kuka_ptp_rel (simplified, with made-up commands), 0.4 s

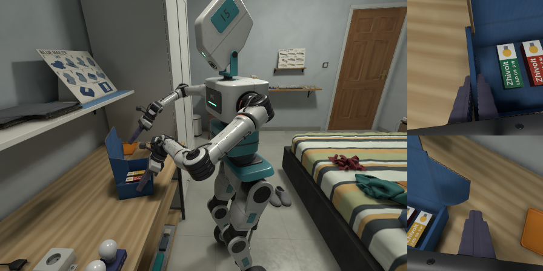R joints 77 70 -91 116 44 -50 57, 564 -302 157, 69 8 -72, 12 -99 0, 0. L joints 64 21 -90 100 30 -78 81, 532 29 53, 57 -5 -82, -8 -100 0, 9. Torso joints 382. Base. Camera 461 860 616, -27 -89 -37, -95 31 -3

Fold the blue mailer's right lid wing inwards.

R: PTP_REL {A1 2.77, A2 -5.95, A3 -1.27, A4 -10.51, A5 4.70, A6 3.39, A7 -5.45}
L: PTP_REL {A1 0.09, A2 -0.04, A3 0.02, A4 0.18, A5 0.02, A6 -0.24, A7 0.07}
L: GRIP(0.2)
